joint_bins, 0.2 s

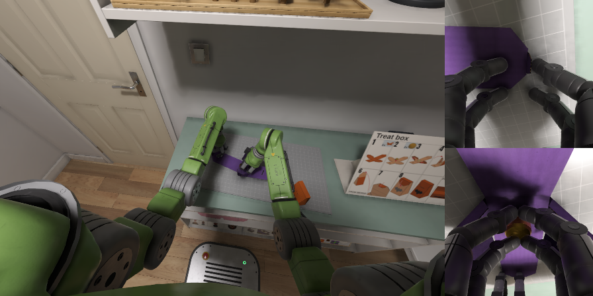R joints -12 -13 63 54 153 119 -7, 513 -46 834, 8 25 -96, -95 32 0, 0, tips 19 -8 147, 18 7 147, -18 9 146, -18 -6 146. L joints -10 18 34 50 44 -127 -54, 589 115 821, 1 1 -100, 33 95 2, 24, tips 19 20 146, 18 -20 146, -18 -20 146, -18 20 147. Torso joints 692. Base. Camera 105 11 1530, 58 9 -81, 15 -99 0

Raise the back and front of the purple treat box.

129 127 128 129 128 128 127 0 128 128 128 128 128 128 128 126 128 128 129 128 128 128 128 128 128 128 128 48 128 128 128 128 128 128 128 128 128 128 128 128 128 128 128 128
